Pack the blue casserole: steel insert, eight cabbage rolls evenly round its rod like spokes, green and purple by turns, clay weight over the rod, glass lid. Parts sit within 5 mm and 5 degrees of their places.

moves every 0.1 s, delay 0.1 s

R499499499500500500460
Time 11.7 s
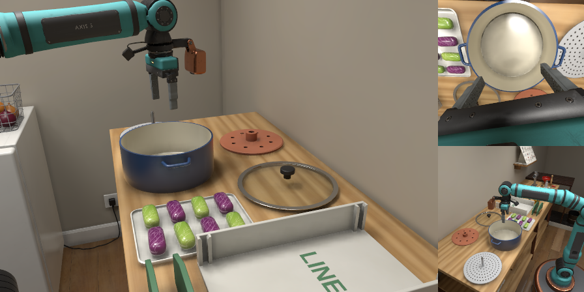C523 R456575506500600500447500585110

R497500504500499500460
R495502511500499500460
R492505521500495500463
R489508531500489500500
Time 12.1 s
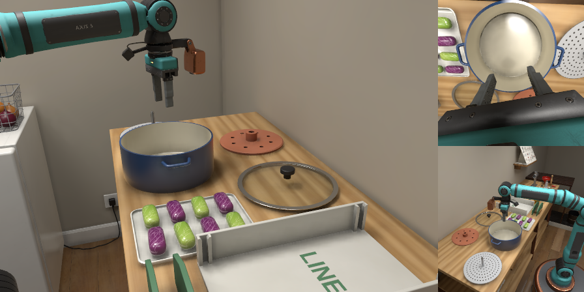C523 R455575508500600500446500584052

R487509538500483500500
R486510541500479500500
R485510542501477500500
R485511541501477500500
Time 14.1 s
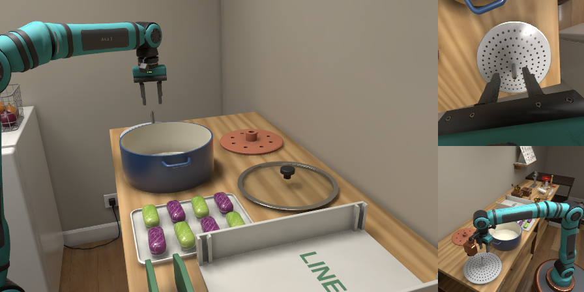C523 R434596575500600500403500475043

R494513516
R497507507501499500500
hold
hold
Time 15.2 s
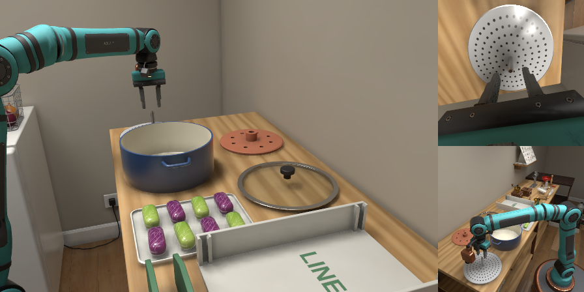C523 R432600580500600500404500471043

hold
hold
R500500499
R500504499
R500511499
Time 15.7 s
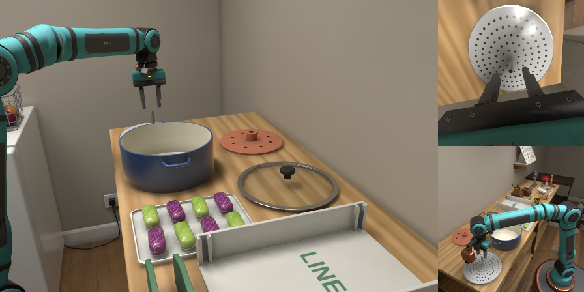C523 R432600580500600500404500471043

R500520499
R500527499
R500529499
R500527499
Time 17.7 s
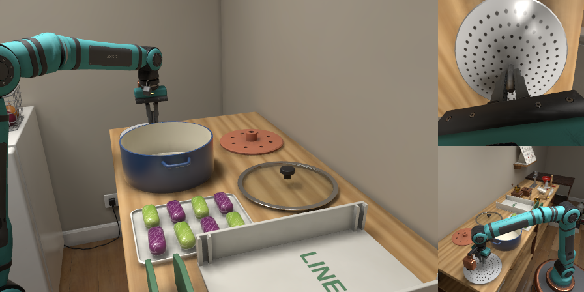C523 R432615580500600500404500471014

R499465499
R499453498
R499440498
R500433498
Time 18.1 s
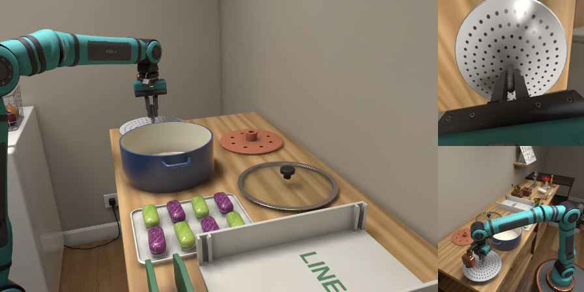C523 R432607580500600500404500471014

R500429498
R501429495
R505436482
R510446466
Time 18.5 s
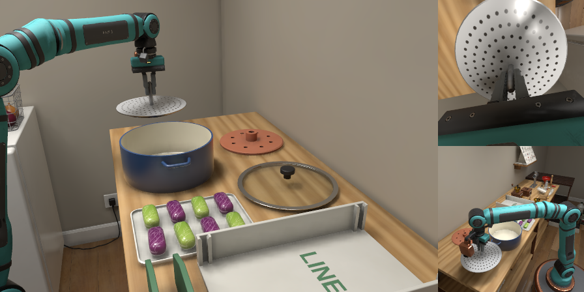C523 R432585580500600500404500471014

R515461450
R519475440
R520487435
R521494433
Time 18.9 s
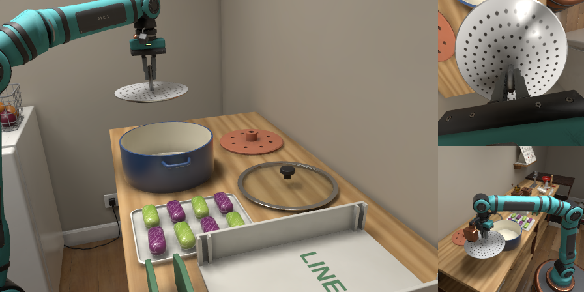C523 R437571567500600500404500471014

R521496432
R521498432
R521498432
R521498432
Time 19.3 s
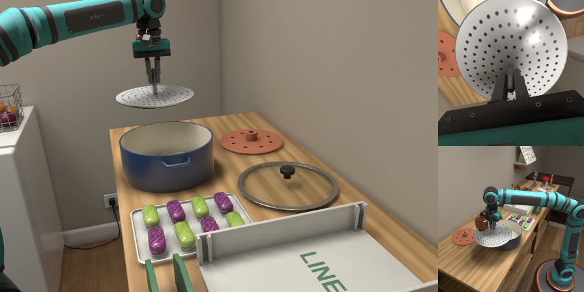C523 R444570545500600500404500471014

R521499432
R521501432
R520505436
R518508443
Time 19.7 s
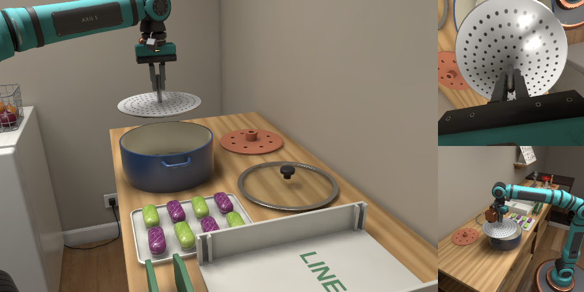C523 R450570523500600500404500471014

R513513458
R508515472
R504511486
R501505494
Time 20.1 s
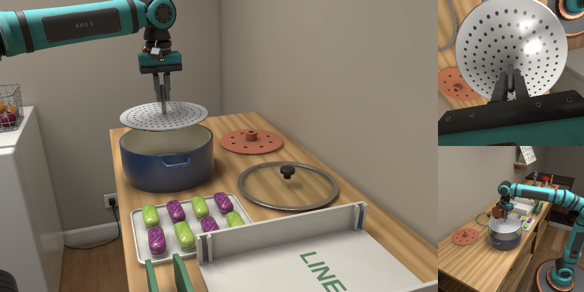C523 R455574508500600500404500471014

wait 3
R499498499
hold
R498498499
R498498500
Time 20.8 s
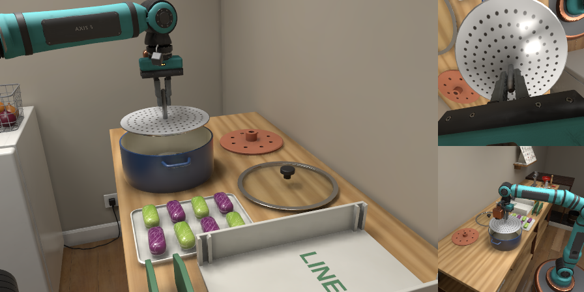C523 R456576506500600500404500471014

hold
hold
hold
R500505500
R500513500
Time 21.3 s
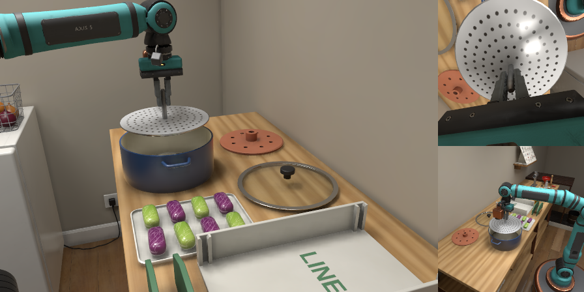C523 R456576506500600500404500471014

R500525500
R499536499
R499546499
R498554499
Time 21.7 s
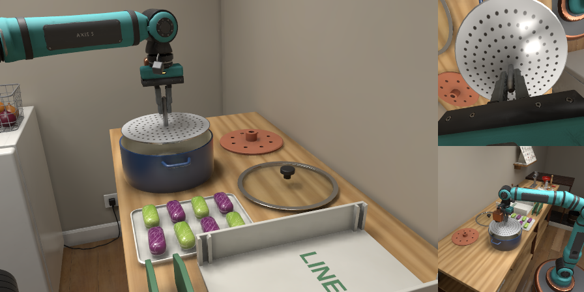C523 R456583506500600500404500471014

R499556500
R498554500
R499546499
R499536499
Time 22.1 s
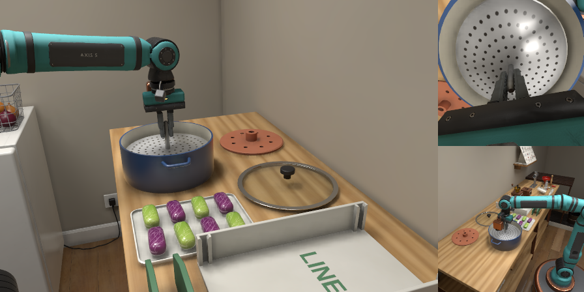C523 R456602506500600500404500471014

R499526499
R499517499
R499509499
hold
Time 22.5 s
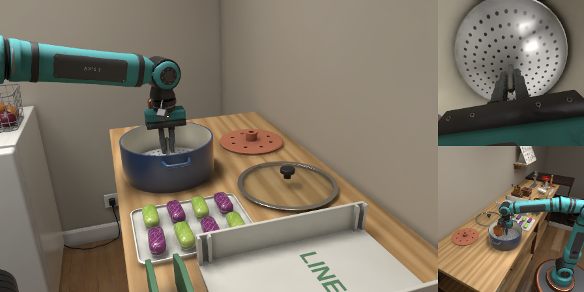C523 R456613506500600500404500471014

hold
hold
R499500500500500500530
hold
hold
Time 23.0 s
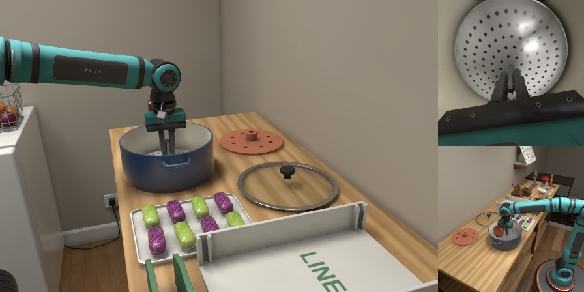C523 R456614506500600500404500471022

hold
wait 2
R499490499
R499479499
R500463499
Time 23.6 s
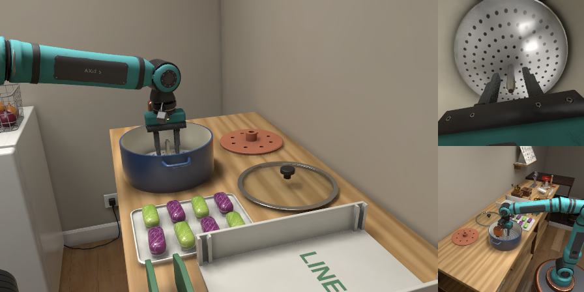C523 R456614506500600500404500471044

R501452495
R504451479
R508459459500499500500
R512473441
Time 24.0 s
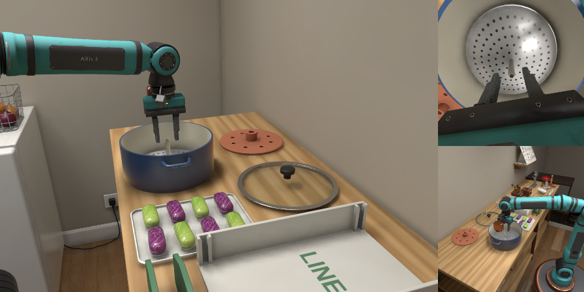C523 R456600505500600500404500471044

R515485432500499500500
R516493428500499500500
R516497427500498500500
R516499426
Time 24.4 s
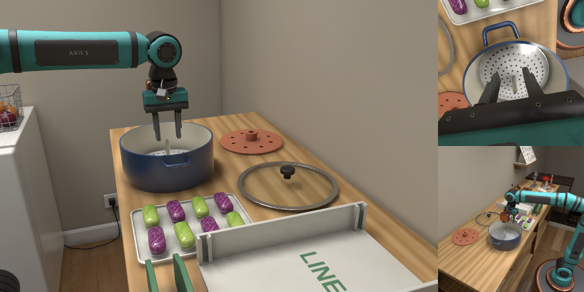C523 R461593485500600501405500469044

R515500426499498500500
R515502426
R516504427
R516508427499499499500
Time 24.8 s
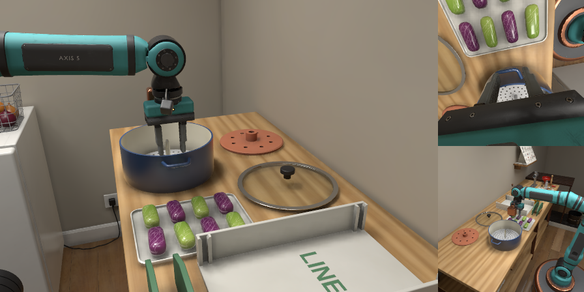C523 R466593461500600501405500467044

R516513428499498499500
R515521431
R513529435499498500500
R511540446
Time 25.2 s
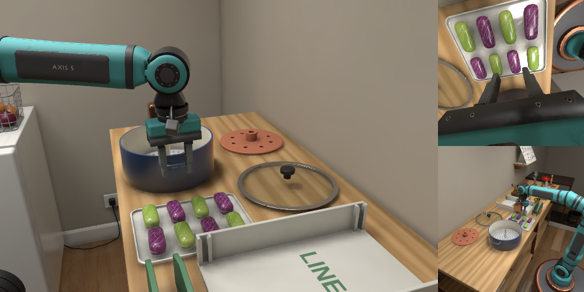C523 R471596440500600501406500466044

R508546459
R505544475
R502535486
R499521494
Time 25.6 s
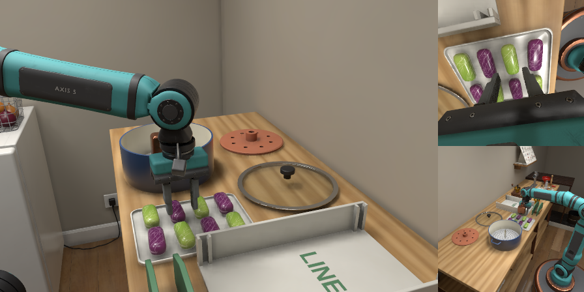C523 R475611422500600501406500465044

R499510498
hold
hold
hold
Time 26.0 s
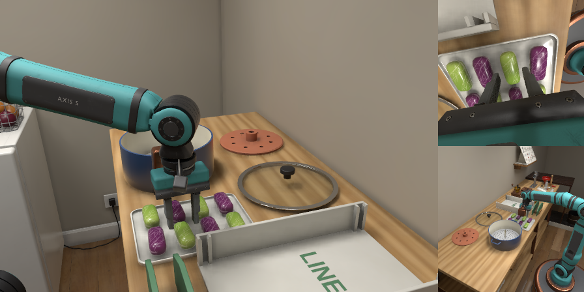C523 R475617421500600500406500465044

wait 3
R498498501
R498498502
hold
R499499501
hold
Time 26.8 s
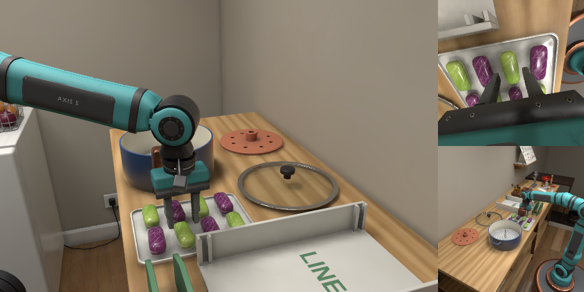C523 R475616421500600500406500465044

hold
R499504500
R499510499
R499517499
R499519499500500500497
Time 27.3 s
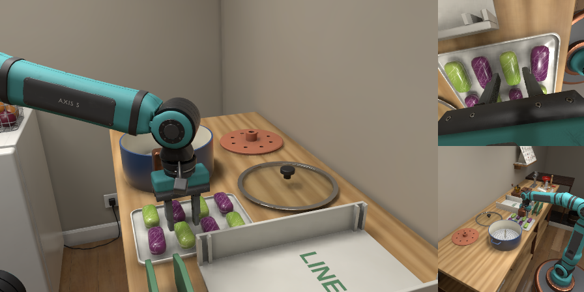C523 R475619421500600500406500465044

R499518500
R499514500500500500497
R499508500
R499503500500500500497
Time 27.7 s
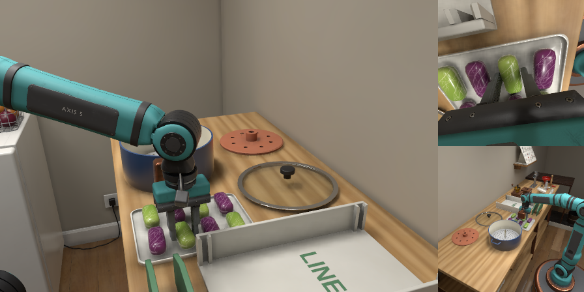C523 R475625421500600500406500465038

hold
R499500501500500500497
hold
hold
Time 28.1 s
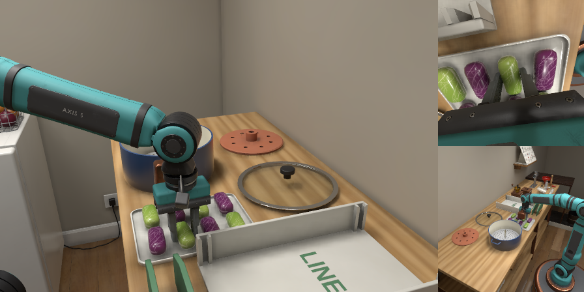C523 R475625421499600500406500465034

R498499500500500499497
R498499500
hold
R499499500
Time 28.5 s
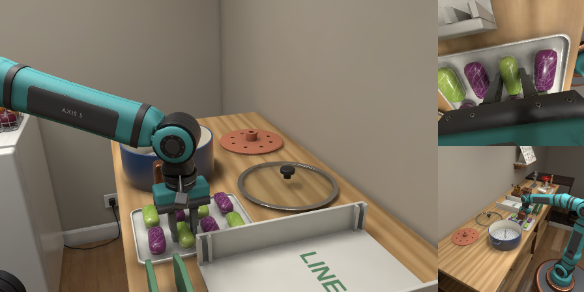C523 R475625421500600500406500465032

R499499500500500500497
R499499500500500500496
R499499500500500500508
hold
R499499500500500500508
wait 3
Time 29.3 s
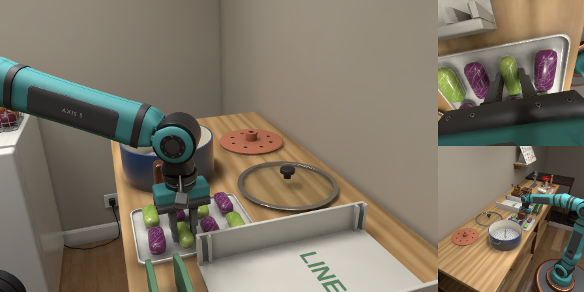C523 R475625421500600500406500465030

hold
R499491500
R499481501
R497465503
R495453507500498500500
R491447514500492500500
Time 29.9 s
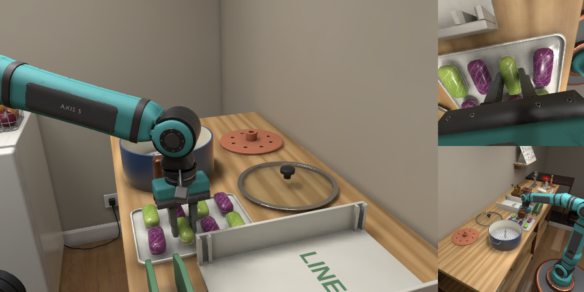C523 R475621421500600500406500465030

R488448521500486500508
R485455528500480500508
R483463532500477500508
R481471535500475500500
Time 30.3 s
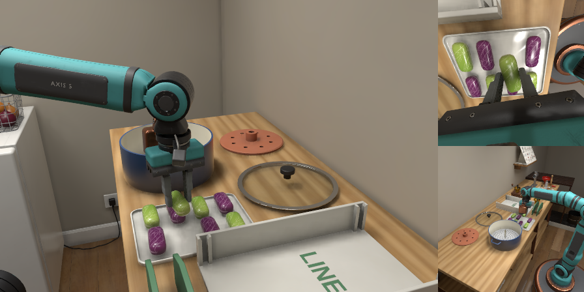C523 R472604427500600500412500453032

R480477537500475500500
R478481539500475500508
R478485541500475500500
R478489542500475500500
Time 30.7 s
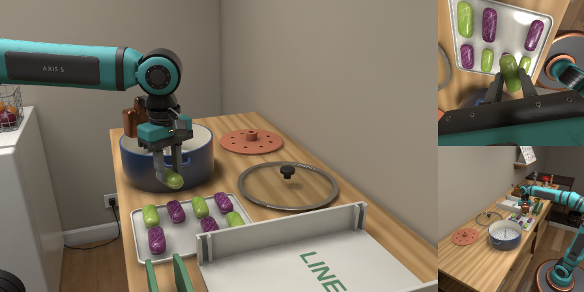C523 R467597437500600500426500433031

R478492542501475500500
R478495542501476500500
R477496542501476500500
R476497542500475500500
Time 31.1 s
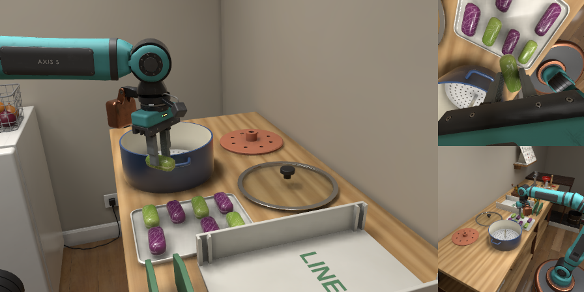C523 R459593453500600500451500413031

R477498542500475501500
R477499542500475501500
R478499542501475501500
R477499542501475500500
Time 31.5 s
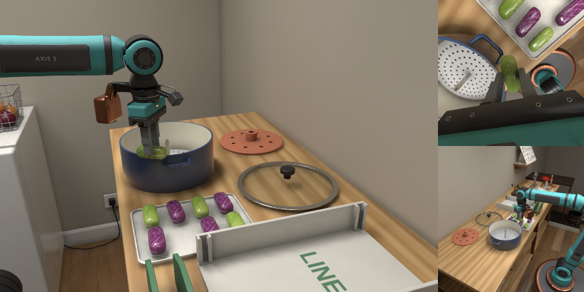C523 R452593467500600499477499403031

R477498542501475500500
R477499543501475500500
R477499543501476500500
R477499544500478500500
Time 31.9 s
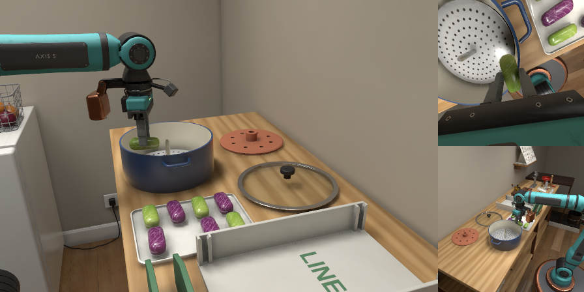C523 R445593481500600500506500400031

R476499544500482500500
R479499539500488500500
R483499531501493500500
R490498519
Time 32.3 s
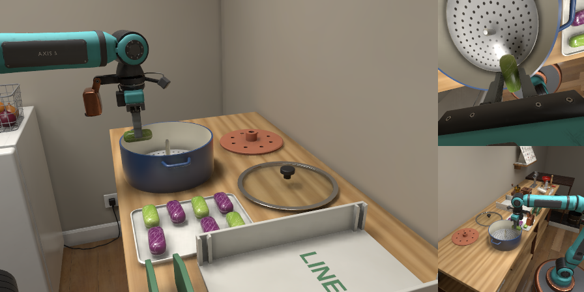C523 R437593495500600499528499404031

hold
R498498502
hold
R499499499
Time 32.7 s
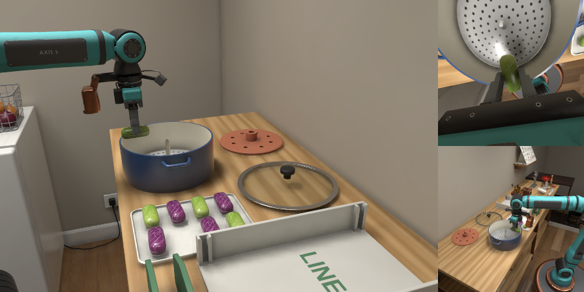C523 R435593500500600500530500405031

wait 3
R500499499
hold
hold
R499505499
R499513499
R500525499
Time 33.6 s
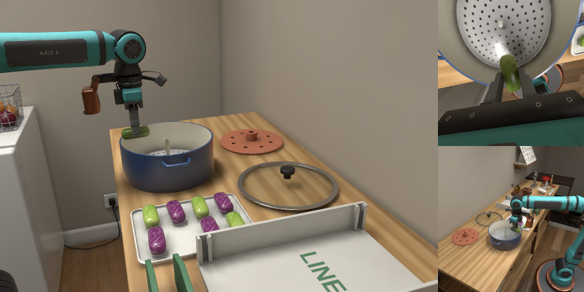C523 R435594500500600500530500405031

R500535499
R500543499
R500547499
R499543499
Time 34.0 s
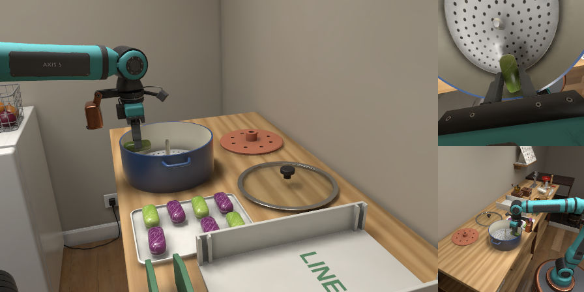C523 R436606500500600500530500405031

R499536499
R499526499
R499518499
R499510500
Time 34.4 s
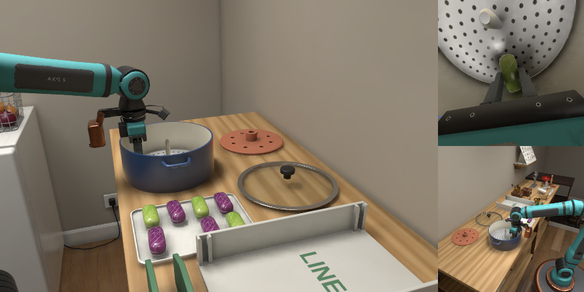C523 R436618500500600500530500405031

hold
hold
hold
R500500499500500501513
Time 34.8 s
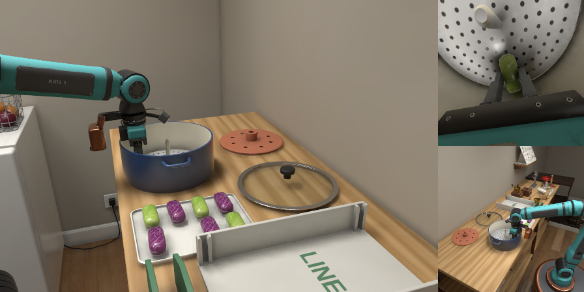C523 R435619500500600500530500405031

hold
hold
hold
hold
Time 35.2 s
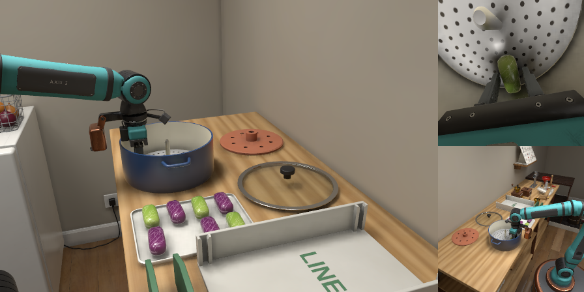C523 R436620500500600500530500405044

hold
R499490500
R499480499
R501464496500502499500
R505453492500504499500
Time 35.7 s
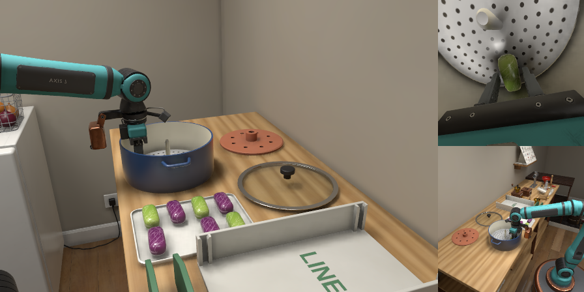C523 R436617500499600500530500405044

R511448484500510500500
R517451476500516500500
R523462467500522500500
R526473462500525500500
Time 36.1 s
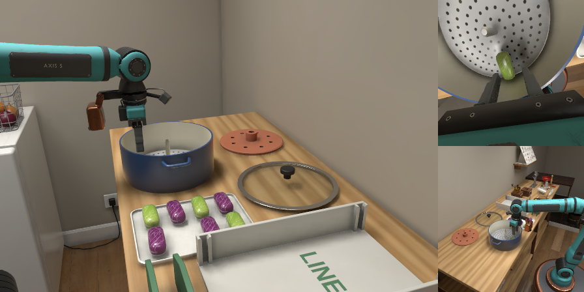C523 R439602496500600500521500402044

R529485458500525500500
R530492457499525500500
R531497456499525500500
R531498456499526500500
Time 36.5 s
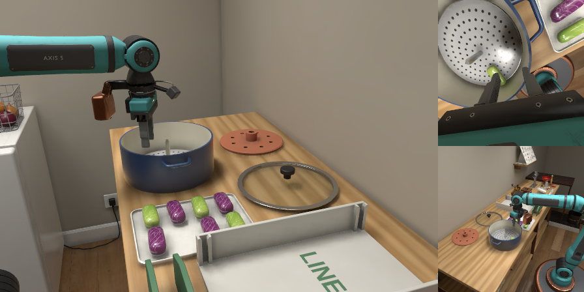C523 R448595483499600501493501400044

R531499455500526499500
R531499455500526499500
R531499455499525499500
R531500456499525500500
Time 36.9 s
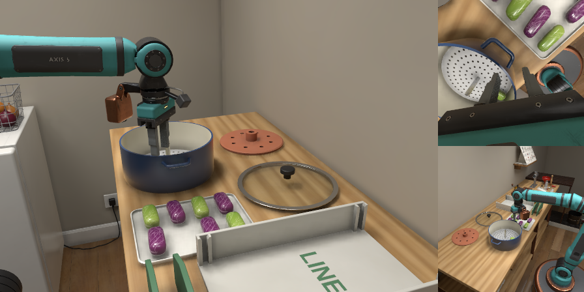C523 R458595468500600501465501406044

R531500456499525500500
R531501456499525500500
R531503456499525499500
R530506457499525499500
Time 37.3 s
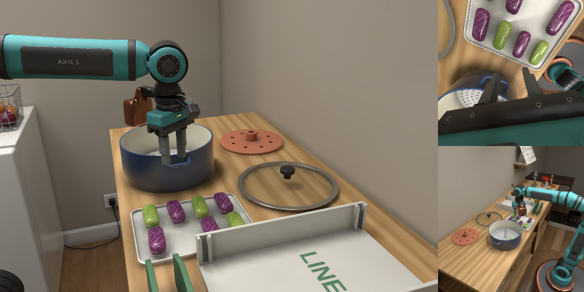C523 R469595454499600500439500420044

R530509457500525499500
R529512458500526500500
R528517459500526500500
R527523462499525500500
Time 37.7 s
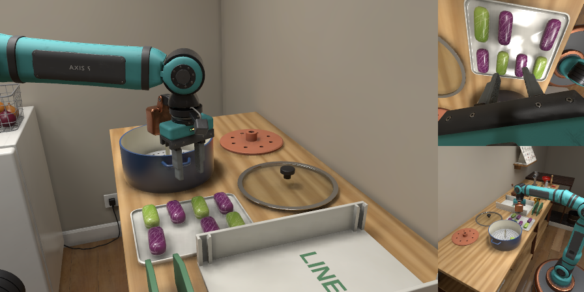C523 R479598440500600501419500441044

R523532466499522499500
R519539472499518499500
R512538482500512499500
R506532490
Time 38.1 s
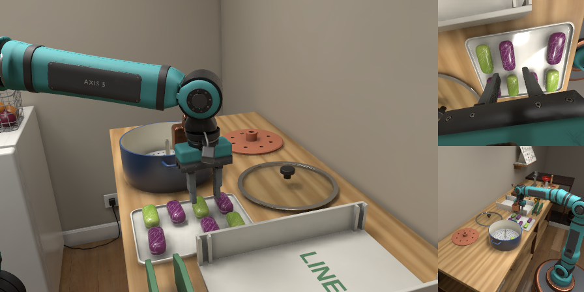C523 R487608428500600500407500464044

R501519496
hold
R499502500
hold
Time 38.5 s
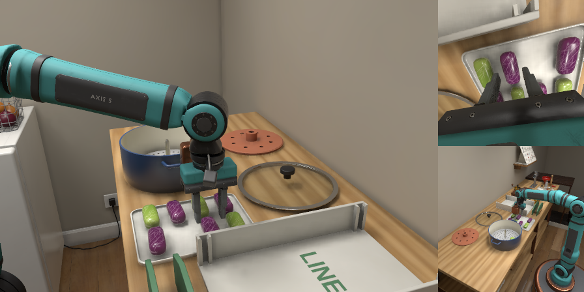C523 R489616425500600501405500470044

hold
hold
hold
R498498501
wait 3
R499504501
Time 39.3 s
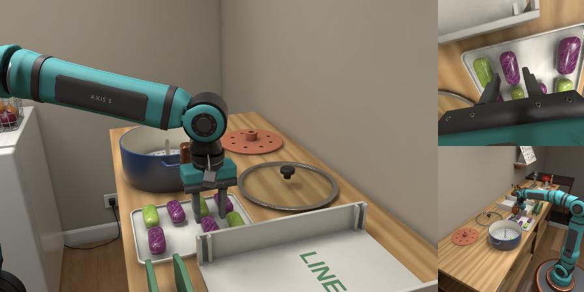C523 R489617425500600500405500469044

R499510501
R499516501
R499519501499500500497
R499518501
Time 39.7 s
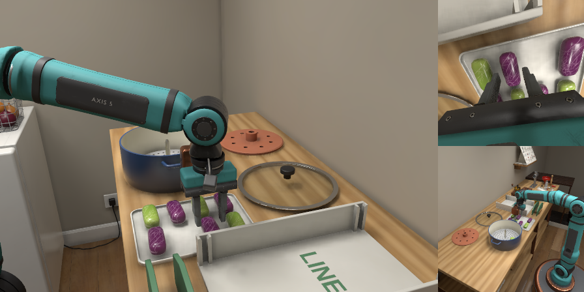C523 R489619426500600500405500469044

R499515501500500500497
R499508500
R499503500500500500497
hold
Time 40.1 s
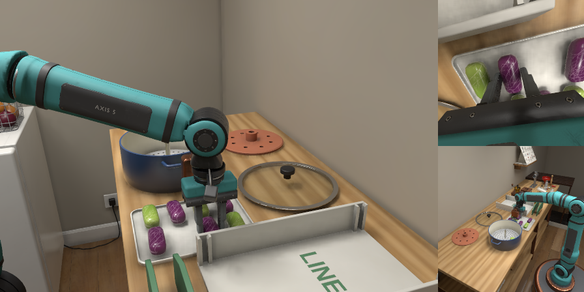C523 R489625426500600500405500469038

hold
R499499500500500500497
hold
hold
